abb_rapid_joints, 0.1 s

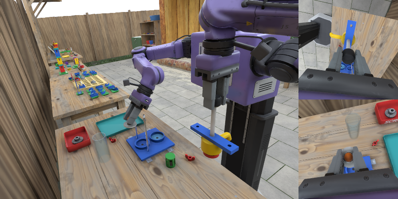R joints 83 42 85 126 -113 -92 -70, 498 -70 166, 64 9 -76, 14 -99 0, 26. L joints 141 72 68 135 77 122 118, 329 236 326, 0 0 -100, 99 14 0, 31. Torso joints 713. Base. Camera 616 547 525, -30 -86 -41, -92 37 -10
T_ROB_R: MoveAbsJ [83.1,41.8,84.9,125.6,-112.6,-92.5,-69.8], vmax, fine, tool0;
T_ROB_R: g_MoveTo 26.2;
T_ROB_L: MoveAbsJ [140.8,72.2,67.8,134.7,77.1,122.0,117.6], vmax, fine, tool0;
T_ROB_L: g_MoveTo 31.0;
Set_torso [713.2];
Set_base [0.0,0.0,0.0];

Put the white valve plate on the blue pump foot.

T_ROB_R: MoveAbsJ [78.4,43.6,79.9,131.3,-121.5,-94.2,-62.6], vmax, fine, tool0;
T_ROB_R: g_MoveTo 0.0;
T_ROB_L: MoveAbsJ [140.8,72.1,67.9,134.6,77.2,122.0,117.6], vmax, fine, tool0;
T_ROB_L: g_MoveTo 0.0;
